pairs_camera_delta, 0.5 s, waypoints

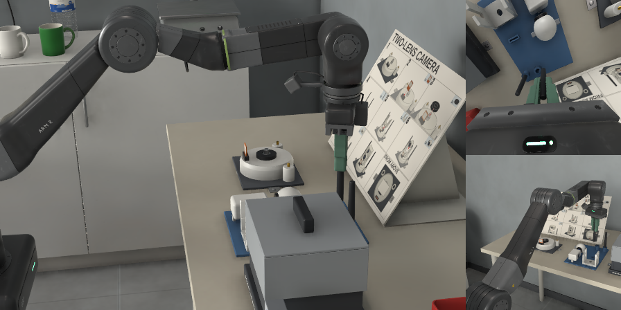R 195 13 1401, 4 92 40, 21 -40 89, 10. Camera 698, -3 -92 -39

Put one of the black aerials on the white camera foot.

position x=-59 y=-89 z=+169 rotation rx=-0.6 ry=-16.9 rz=-7.0 grip=-9
